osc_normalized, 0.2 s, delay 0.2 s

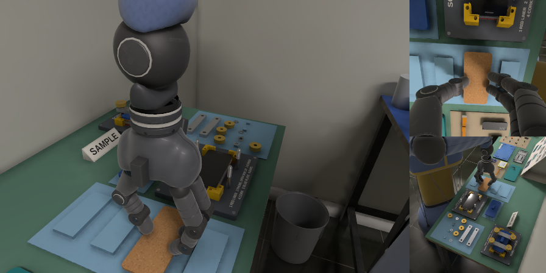R 381 250 834, 0 0 -100, -77 -64 0, 36, tips 0 -29 176, 15 29 178, -15 29 178. Camera 114 341 1157, 75 -44 -50, -49 -87 4

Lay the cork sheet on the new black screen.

[0.053, -0.081, 0.084, 0.000, 0.000, 0.000, 0.72, 0.000, 0.007, 0.000, 0.000, -0.006, 0.000, 0.000, -0.008, -0.001]
